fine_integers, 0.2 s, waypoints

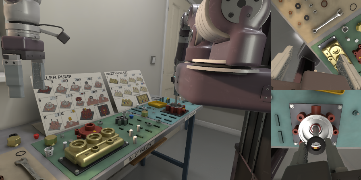R 150 -611 138, -1 -1 -100, -18 -98 1, 39. L 506 236 286, 0 0 -100, 36 -93 0, 94. Base. Camera 138 557 378, 26 -95 -20, -96 -27 5
15028,-61134,13776,31230,-2825,-122,3876,50613,23641,28572,-30860,-5789,8,9400,0,0,0

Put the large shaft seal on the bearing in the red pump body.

15000,-61176,12847,31236,-2704,-67,3671,50618,23619,28579,-30886,-5668,-35,9400,22,45,1
